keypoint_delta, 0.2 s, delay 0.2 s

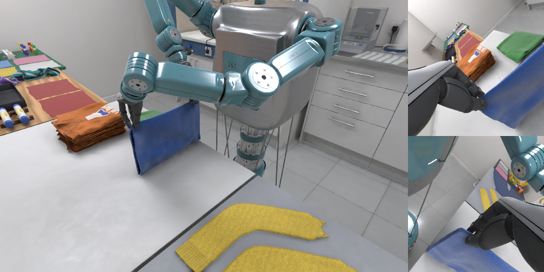R -37 349 783, 0 100 1, 68 0 -74, 1, tips 15 36 125, 22 52 126, 4 51 126. L -214 348 616, -6 100 6, 69 9 -72, 0, tips 16 -35 126, 21 -51 126, 4 -50 126. Base. Camera 1364, 0 54 84, 100 0 0

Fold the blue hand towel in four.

R517528484504500494497500500t502516495i499491497m500497498 L521530477489498515495497508t501481494i499509496m500504498 B500500500
